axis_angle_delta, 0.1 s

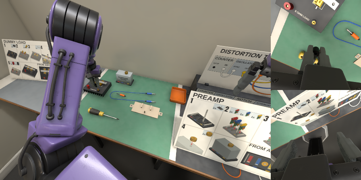R 477 -107 385, 0 0 -100, 0 -100 0, 94. L 394 547 140, 0 0 -100, 63 -78 0, 15. Base. Head 36 46. Camera 115 47 623, 56 41 -72, 59 -81 0

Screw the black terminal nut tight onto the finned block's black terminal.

right position: 0.0 0.0 0.0
left position: 0.4 0.7 -0.8; rotation: 0.00 0.00 1.00 28.5; gripper: 0.0
base: 0.0 0.0 0.0
